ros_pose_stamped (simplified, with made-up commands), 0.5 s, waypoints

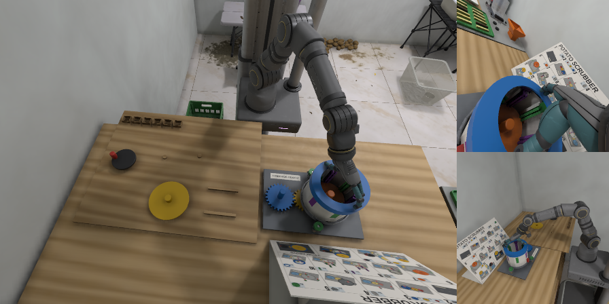R 534 220 1002, 0 0 -100, 88 48 0, 81, tips 13 -31 88, 18 110 90, 4 112 90. Base. Camera 830 -87 1621, -53 -4 -85, -8 100 0
pose: {position: {x: 0.5340, y: 0.2199, z: 1.0023}, orientation: {x: -0.510, y: -0.860, z: -0.002, w: 0.000}}
gripper: {position: 0.0806}
thumb: {thumb_x: 0.0131, thumb_y: -0.0311, thumb_z: 0.0885}
index: {index_x: 0.0176, index_y: 0.1098, index_z: 0.0899}
middle: {middle_x: 0.0039, middle_y: 0.1115, middle_z: 0.0895}
base: {forward: 0.0000, left: 0.0000, turn_left: 0.000}

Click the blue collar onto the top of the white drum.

pose: {position: {x: 0.5331, y: 0.2199, z: 0.9832}, orientation: {x: -0.510, y: -0.860, z: 0.002, w: 0.003}}
thumb: {thumb_x: 0.0131, thumb_y: -0.0312, thumb_z: 0.0894}
index: {index_x: 0.0178, index_y: 0.1096, index_z: 0.0900}
middle: {middle_x: 0.0030, middle_y: 0.1100, middle_z: 0.0918}
